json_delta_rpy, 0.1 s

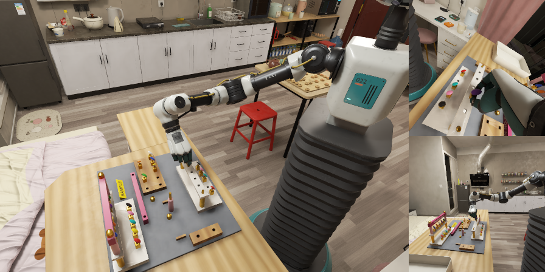R 412 -466 139, -13 10 -99, 52 86 2, 3, tips 15 34 124, 16 60 125, 6 45 63, -10 42 56, -22 42 51. Base. Camera 949 -52 801, -66 -42 -62, -57 82 5

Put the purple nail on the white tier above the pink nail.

{"arm": {"position": {"x": 0.2, "y": 0.3, "z": -2.8}, "grip": 0.00}}
